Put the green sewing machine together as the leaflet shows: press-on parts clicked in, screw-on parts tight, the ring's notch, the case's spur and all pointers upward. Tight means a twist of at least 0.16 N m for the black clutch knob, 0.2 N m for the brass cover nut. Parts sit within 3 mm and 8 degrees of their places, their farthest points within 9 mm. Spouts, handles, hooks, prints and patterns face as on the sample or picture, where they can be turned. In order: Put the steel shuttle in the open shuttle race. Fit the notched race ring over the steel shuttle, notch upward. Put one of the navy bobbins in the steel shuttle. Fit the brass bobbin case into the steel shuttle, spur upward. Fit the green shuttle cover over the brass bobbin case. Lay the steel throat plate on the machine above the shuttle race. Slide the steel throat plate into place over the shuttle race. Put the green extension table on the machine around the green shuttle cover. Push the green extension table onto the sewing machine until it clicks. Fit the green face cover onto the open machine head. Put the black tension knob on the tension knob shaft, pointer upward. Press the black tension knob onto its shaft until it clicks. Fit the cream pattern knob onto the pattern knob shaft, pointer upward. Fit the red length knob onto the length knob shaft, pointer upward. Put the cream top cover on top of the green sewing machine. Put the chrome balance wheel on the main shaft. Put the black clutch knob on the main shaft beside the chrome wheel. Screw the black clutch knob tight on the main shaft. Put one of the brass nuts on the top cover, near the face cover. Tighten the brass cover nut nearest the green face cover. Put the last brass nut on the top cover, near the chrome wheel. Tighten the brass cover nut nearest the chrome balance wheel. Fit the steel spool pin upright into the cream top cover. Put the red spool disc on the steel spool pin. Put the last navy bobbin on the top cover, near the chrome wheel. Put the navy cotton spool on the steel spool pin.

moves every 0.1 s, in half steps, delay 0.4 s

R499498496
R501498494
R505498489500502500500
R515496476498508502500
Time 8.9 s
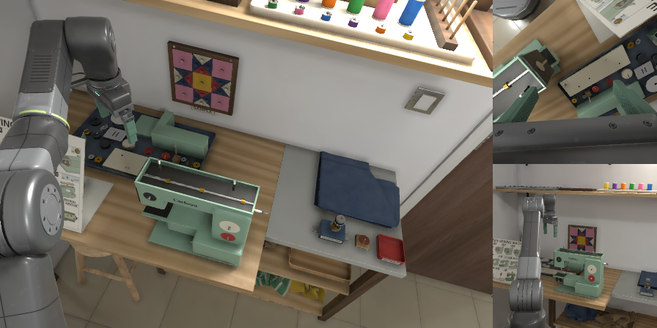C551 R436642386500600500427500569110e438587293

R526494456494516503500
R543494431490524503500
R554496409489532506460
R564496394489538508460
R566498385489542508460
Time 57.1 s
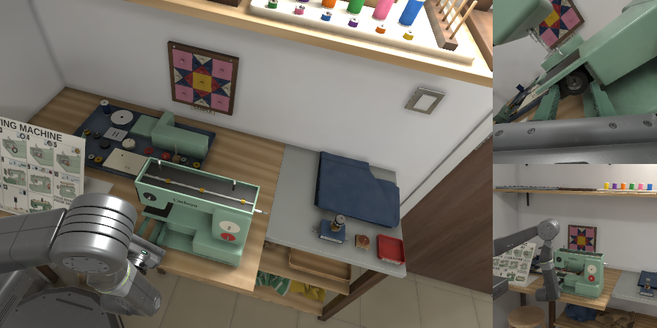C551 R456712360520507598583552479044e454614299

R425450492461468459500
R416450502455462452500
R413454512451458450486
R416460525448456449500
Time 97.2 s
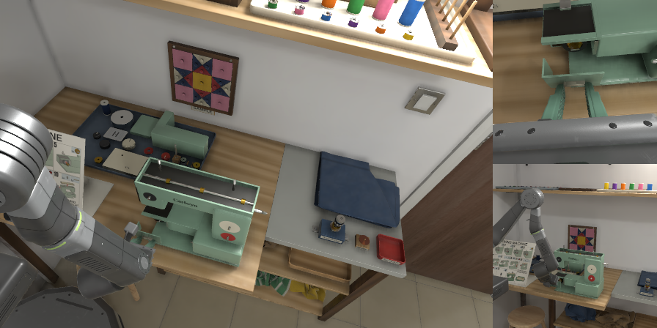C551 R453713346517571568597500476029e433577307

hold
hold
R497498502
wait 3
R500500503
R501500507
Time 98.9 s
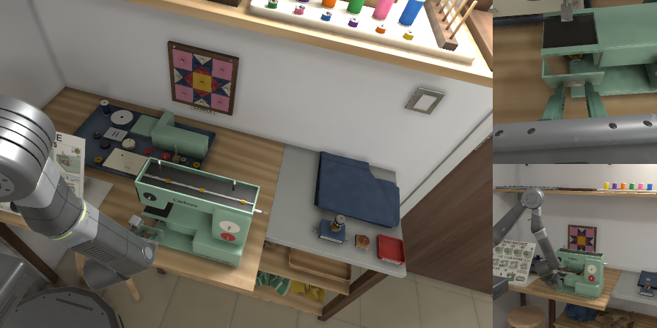C551 R454713349516571568597500477029e432577310

R500500510
R501498507
hold
R498498504
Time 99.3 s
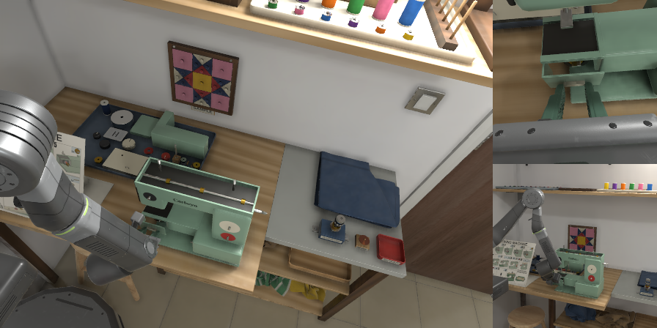C551 R454713352516571568597500477029e432577313

R498500504
R498500504
R500498503
R501498504
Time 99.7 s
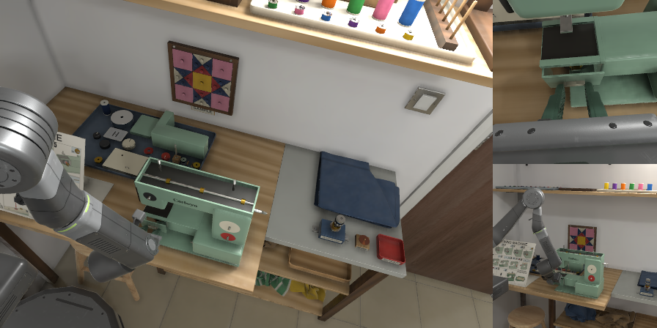C551 R455713353516571568597500477029e432577313

R499498506
R501500507
R501500507
R499498506
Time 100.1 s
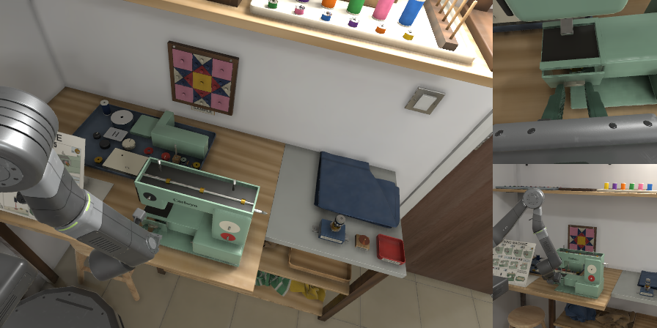C551 R455713354516571568597500477029e432577314

R499498506
hold
R500498503
R499498506
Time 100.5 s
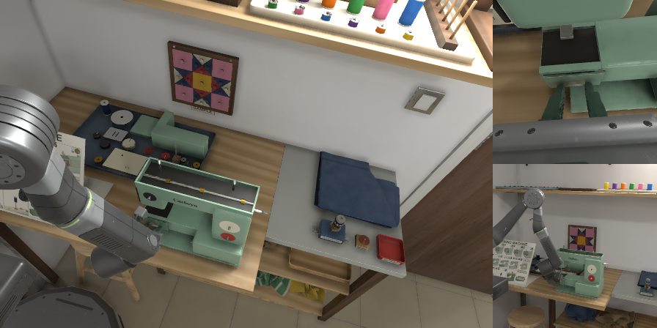C551 R455713356516571568597500477029e432577315

R501500507
hold
hold
hold
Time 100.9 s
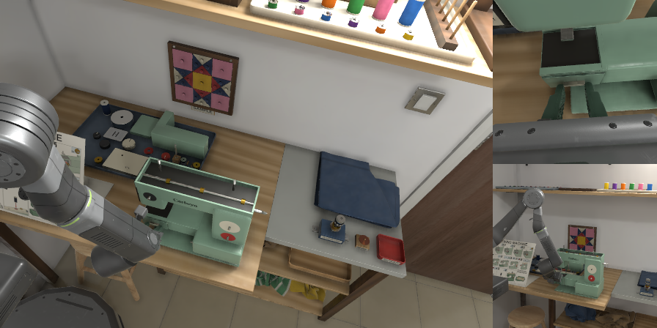C551 R455713356516571568597500477029e432577316

hold
R502502509
R501504512
R502504516
R503506518
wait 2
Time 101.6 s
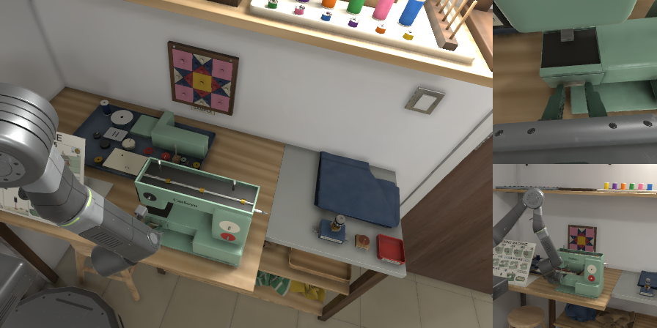C551 R455713356516571568597500477029e432577316

hold
R505508519
R504510522
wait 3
R503508513
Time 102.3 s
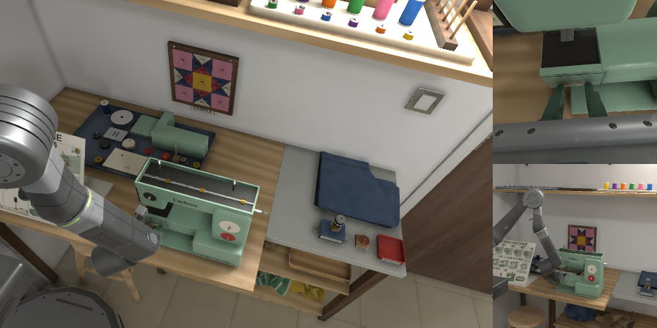C551 R455713356516571568597500477029e432577316

R502504509
R501502504
R498500501500500500510
R498500501500500500508
hold
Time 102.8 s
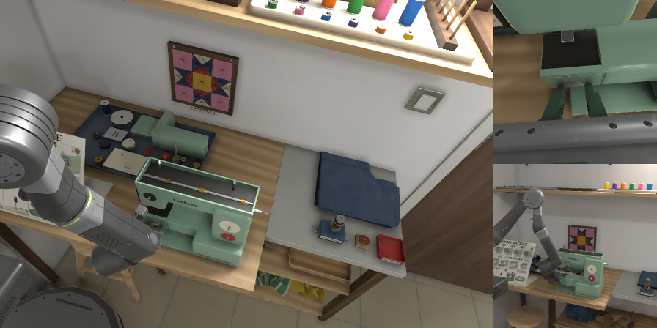C551 R455713357516571569597500477029e432578316

hold
hold
hold
hold
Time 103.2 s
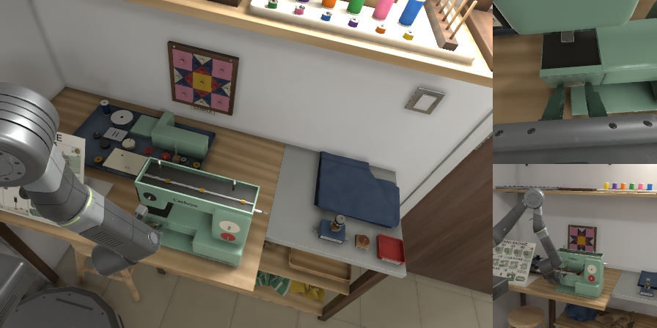C551 R455713357516571568597500477029e432577316

hold
R499498498
R497498492
R494498482
R486498465
R479494453498498497500
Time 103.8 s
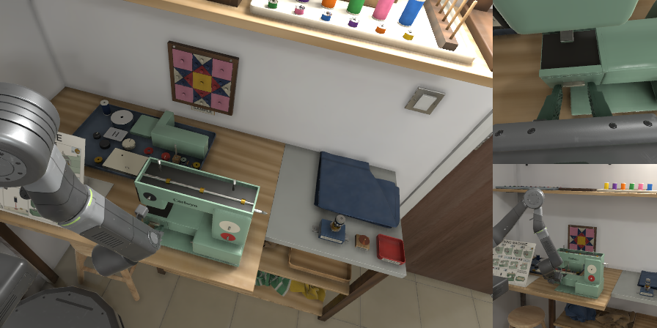C551 R455713357516571568597500477037e432577316

R468482462494490492500
R455468482489482486500
R435450497483472478500
R418438505477462470500
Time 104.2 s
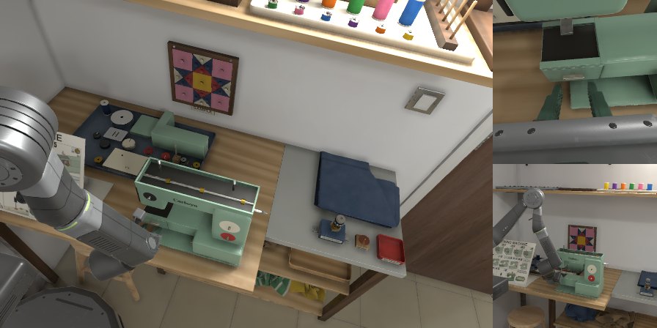C551 R454713351516571568597500477037e432576311

R409432513476450466500
R409434523479438463500
R426442542483430465500
R447452559490426470523
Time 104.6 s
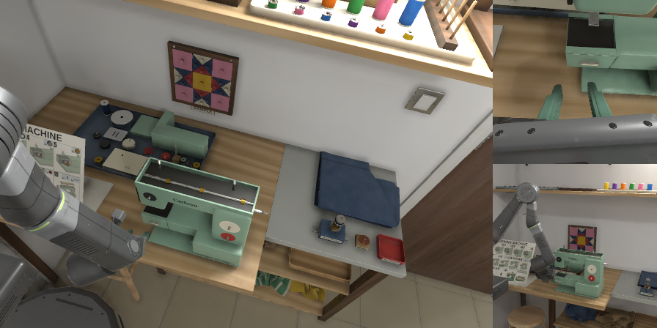C551 R445706347515575564599488490037e423568311

R465462575494424476500
R476468590497422482500
R482474597495420486500
R486482599491420489500
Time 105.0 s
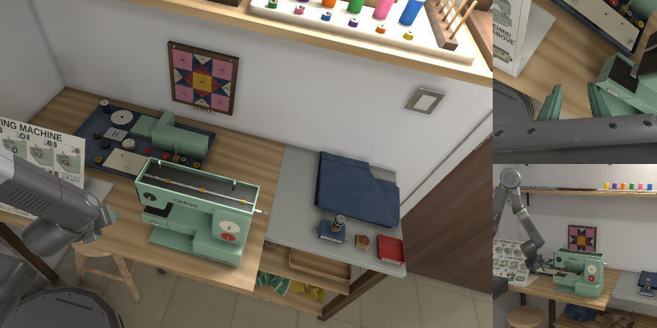C551 R425691354508581558583462542037e395551319

R488490598489422489500
R488494595486422485500
R487500591485424484500
R489504587484424482500
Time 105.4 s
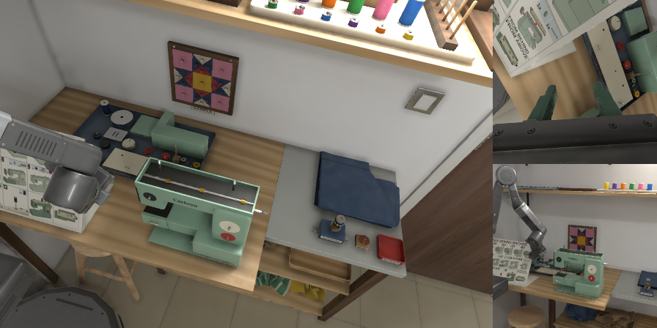C551 R421685371489583554546456577060e390550327

R488508583482424481500
R486512577483426478500
R485516572484426477500
R484516568487424477500
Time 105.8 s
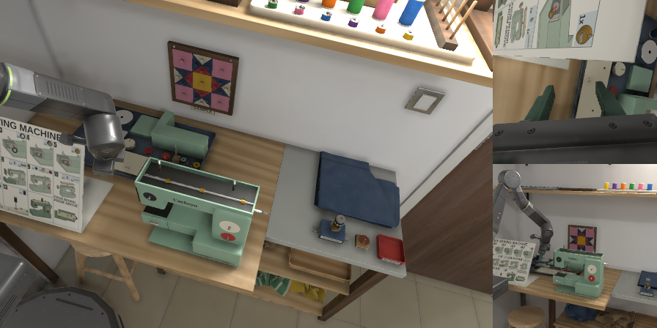C551 R418684392471590532490464593060e389555343

R482518565488424479500
R481520560490424480500
R480522556490424480500
R479522554491422482500
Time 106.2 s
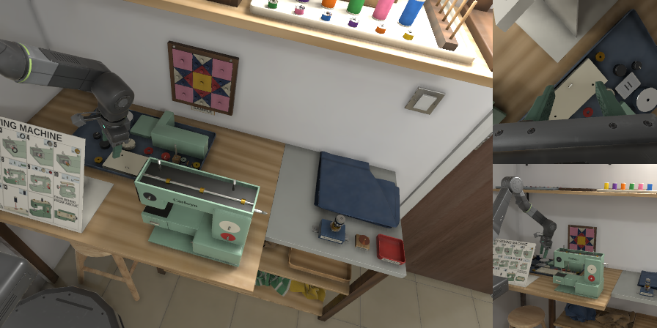C551 R416687411478598500430484570060e383565364

R478522553489422483500
R476522551488424484500
R475522552486424485500
R474522551486422485500
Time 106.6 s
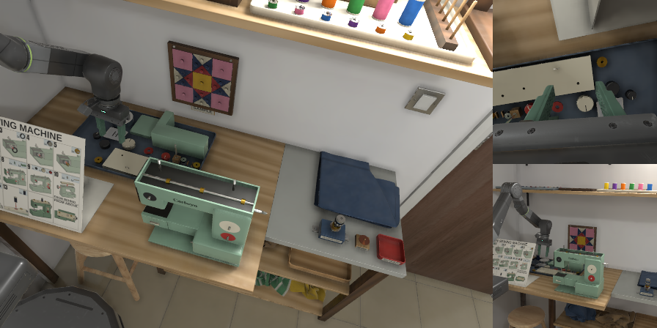C551 R412691425498599484402501520060e375573376

R472522555485422484500
R470522556482424483500
R466520557482428483500
R466516554482434483500
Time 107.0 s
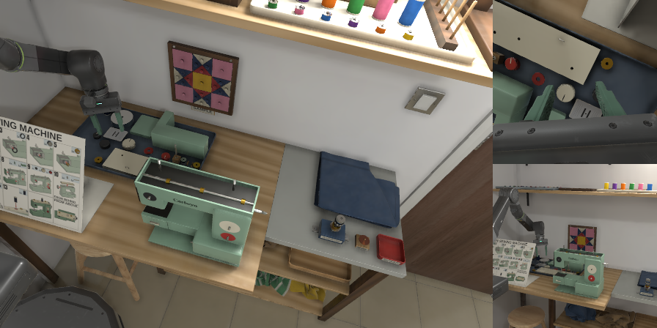C551 R407696435517596479405510469060e368579384

R477508533489458489500
R493502511
hold
hold
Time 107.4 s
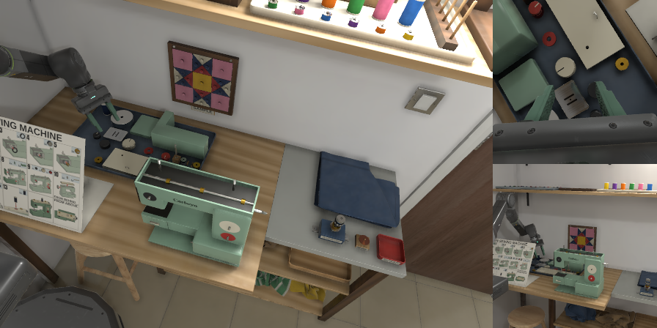C551 R401701447539590483439512421060e358587391

hold
hold
R502498496
hold
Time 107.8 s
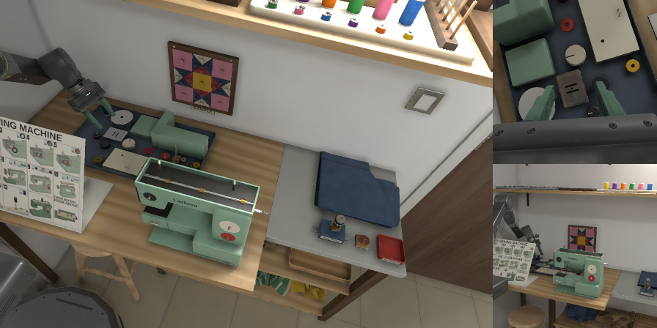C551 R398702452547587486456510411060e354590393

hold
hold
R490508513496482495500
R479520529490466490500
R480530526491470492500
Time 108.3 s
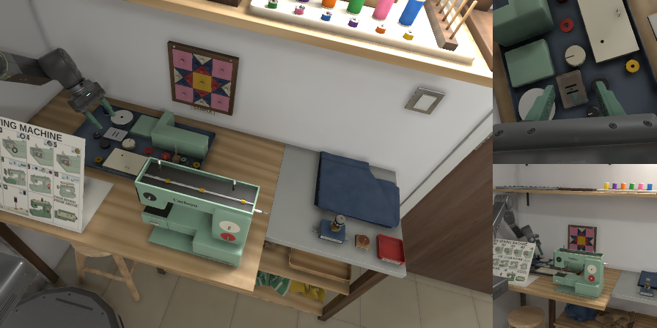C551 R398702452546587486455510411060e355590393

R488530514495484496500
R497522502498494497500
R497514500
hold
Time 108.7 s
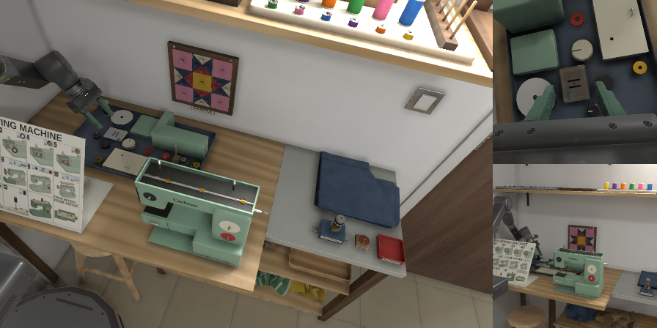C551 R395705456552585490470507405060e352592395

hold
R502498499
hold
hold
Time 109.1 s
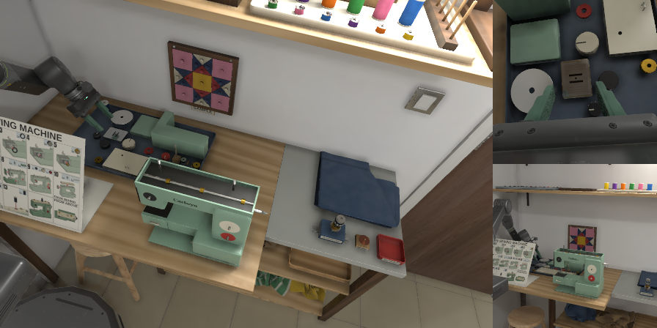C551 R394710457554584491474506404060e350597398

R500504497501498502500
R500512497
R502526499
R500540500
R499542498
R500534497
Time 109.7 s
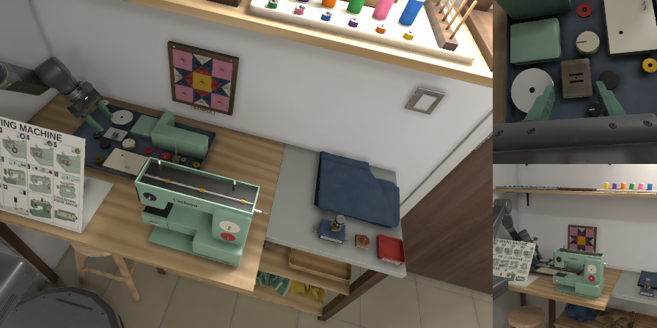C551 R394710457554584491475506403060e351597398

R500524497
R502512499500500500500
hold
R500500497
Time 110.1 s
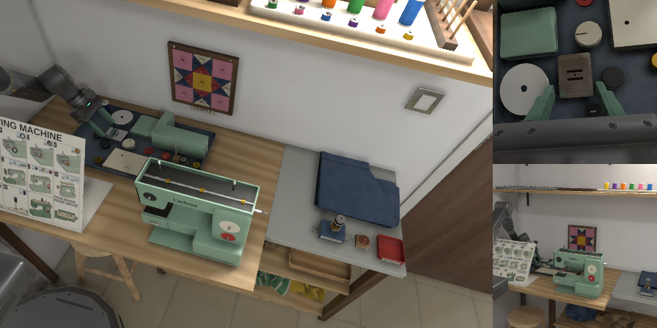C551 R394719457553584492475506403060e351603401

R500500497500500500460
R499498498500500500460
R499498498500500500460
hold
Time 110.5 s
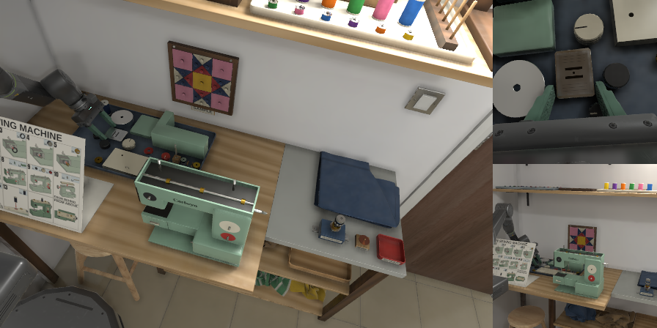C551 R394721457554584491475506403060e351605401

hold
R502498499500500500490
R502498499500500500490
R500498497500500500490
hold
